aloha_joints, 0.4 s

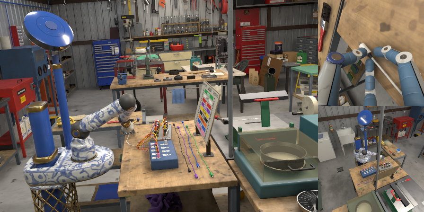R joints 16 59 69 134 39 -20 77, 317 405 916, 7 74 -67, -5 -67 -74, 15, tips 0 -17 146, 15 5 146, -14 5 146. Torso joints 542. Base. Camera 471 -1662 1685, 3 96 -27, 100 -6 -7
[0.274, 1.037, 1.211, 2.337, 0.677, -0.353, 1.342, 0.11, 0.000, -0.017, 0.146, 0.015, 0.005, 0.146, -0.014, 0.005, 0.146, 0.542, 0.000, 0.000, 0.000]

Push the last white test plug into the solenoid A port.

[0.271, 1.044, 1.208, 2.336, 0.672, -0.360, 1.342, 0.00, 0.000, -0.017, 0.147, -0.003, -0.002, 0.136, 0.004, -0.002, 0.135, 0.541, 0.000, 0.000, 0.000]
